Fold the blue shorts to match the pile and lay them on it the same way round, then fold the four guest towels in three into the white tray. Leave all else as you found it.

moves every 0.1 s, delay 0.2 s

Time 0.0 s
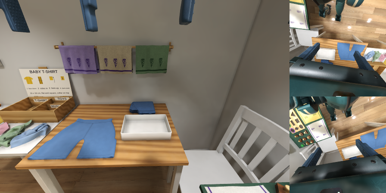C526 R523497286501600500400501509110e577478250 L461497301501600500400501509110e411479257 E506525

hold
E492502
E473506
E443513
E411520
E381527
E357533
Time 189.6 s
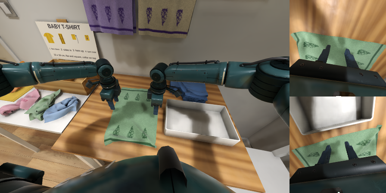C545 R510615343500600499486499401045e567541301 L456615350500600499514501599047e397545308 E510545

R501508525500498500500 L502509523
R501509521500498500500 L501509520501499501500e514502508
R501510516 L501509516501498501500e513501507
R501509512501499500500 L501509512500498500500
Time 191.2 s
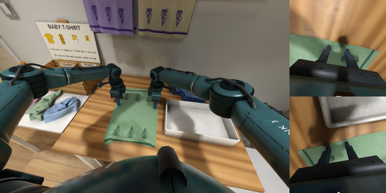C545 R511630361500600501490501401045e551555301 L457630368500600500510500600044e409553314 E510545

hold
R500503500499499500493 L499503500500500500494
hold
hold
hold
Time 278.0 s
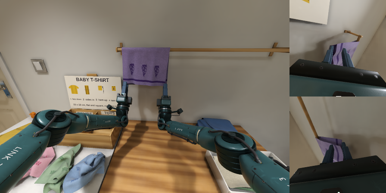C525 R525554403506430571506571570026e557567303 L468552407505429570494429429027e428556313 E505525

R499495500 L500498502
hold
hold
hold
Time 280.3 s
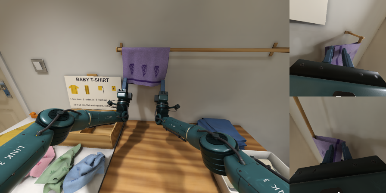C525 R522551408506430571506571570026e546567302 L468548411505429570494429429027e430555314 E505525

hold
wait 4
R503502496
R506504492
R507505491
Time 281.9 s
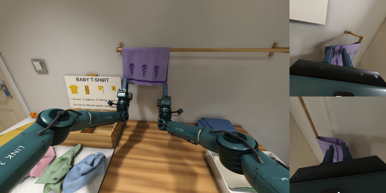C525 R525555402506430571506571570026e558567303 L468548411505429570494429429027e430555314 E505525

hold
hold
R500500500
hold
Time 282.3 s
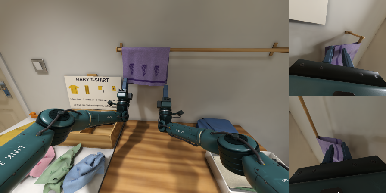C525 R525556401506430571506571570026e559568302 L468548411505429570494429429027e430555314 E505525

hold
hold
hold
hold
hold
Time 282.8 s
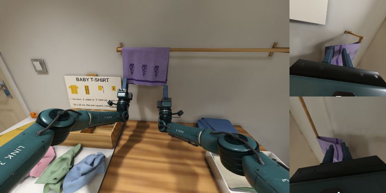C525 R525556401506430571506571570026e559568302 L468548411505429570494429429027e430555314 E505525

hold
R503499497500500500509
R506497495500500500516
R508495495
R506495497501500500510
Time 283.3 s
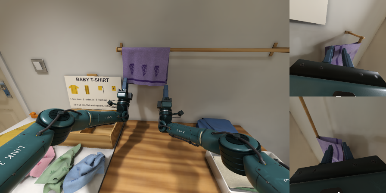C525 R526556400506430571506571570040e561567302 L468548411505429570494429429027e430555314 E505525

R504495498
R502494499500500500503
R502491501e504491501
R500490503500500500503
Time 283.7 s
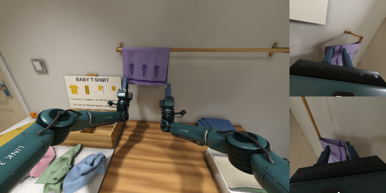C525 R528553399506429570506571571053e565566302 L468548411505429570494429429027e430555314 E505525

R500489505
R500490506
R501492508
R500495511
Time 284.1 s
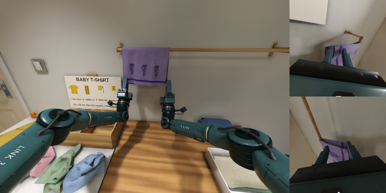C525 R528549401506429570506571571056e564563303 L468548411505429570494429429027e430555314 E505525

R500497511
R500498509
R499499505
R497499503
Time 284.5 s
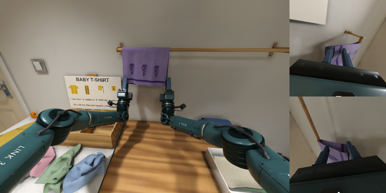C525 R529547405506429570506571571056e559563303 L468548411505429570494429430027e430555314 E505525

R495500502
R494500501
R492500500
R491500501
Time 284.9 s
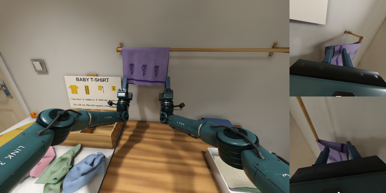C525 R527547406506429570506571571056e556564304 L468548411505429570494429429027e430555314 E505525

R489500501
R488500501
R493500500
hold
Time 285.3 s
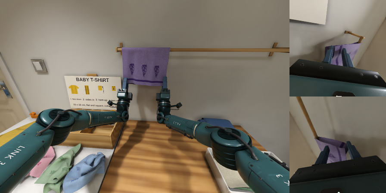C525 R523547406506429570506571571056e552564303 L468548411505429570494429429027e430555314 E505525

hold
hold
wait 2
R500501502500500500490
R500503504500500500481
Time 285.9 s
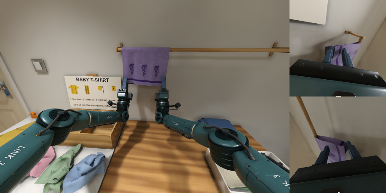C525 R522547406506429570506571571056e551564303 L468548411505429570494429429027e430555314 E505525

R499504504
R499504503500500500490
R500504503500500500490
R500505504500500500490 L500500500500500500490
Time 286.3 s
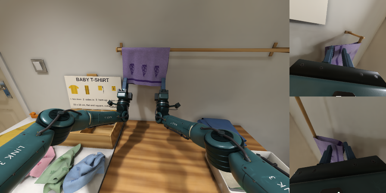C525 R522548408506429570506571571033e547566303 L468548411505429570494429430027e430555314 E505525

R500505504500500500490 L500501501
R499504503500500500490 L500502502500500500490
R500502502500500500491 L500504502500500500491
Re497500498 L500504503
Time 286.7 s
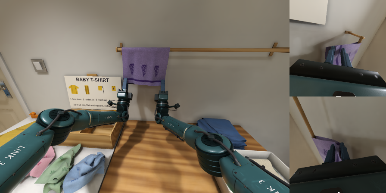C525 R522550409506429570506570571013e539569301 L468549412505429570494429430015e431556314 E505525

R501500500500500500503 L500503502500500500503
Re503499501
hold
L500500500500500500497
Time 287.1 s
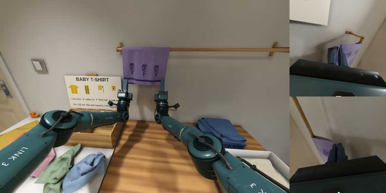C525 R522550409505429570506570571009e538568301 L468549412505429570494429429010e432557314 E505525

hold
hold
L500500500500500500506
hold
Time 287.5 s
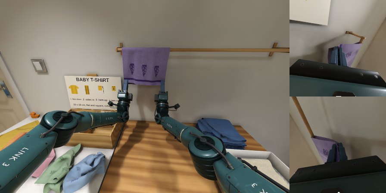C525 R522550409505429570506571571009e538569301 L468550412505429570494429429003e432557314 E505525

hold
hold
hold
hold
